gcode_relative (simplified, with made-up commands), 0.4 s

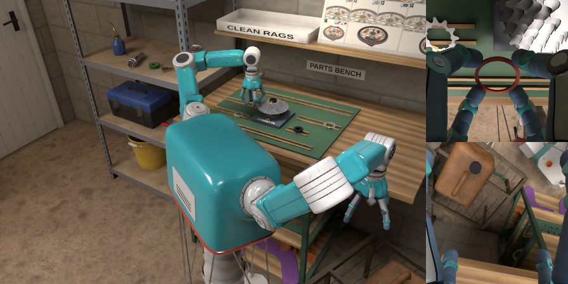R 294 -383 1002, 0 0 -100, 0 100 0, 126, tips 0 -73 123, 72 0 123, 0 72 123, -72 0 123. L 389 414 968, -1 0 -100, 96 -29 -1, 39, tips 0 27 123, 26 0 123, 0 -25 123, -26 0 123. Base. Camera -417 -983 1824, 33 77 -55, 90 -44 -7

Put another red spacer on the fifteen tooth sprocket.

T2 G91 G1 X72.3 Y-25.3 Z15.9 A-0.1 B0.2 C0.0 S35.1
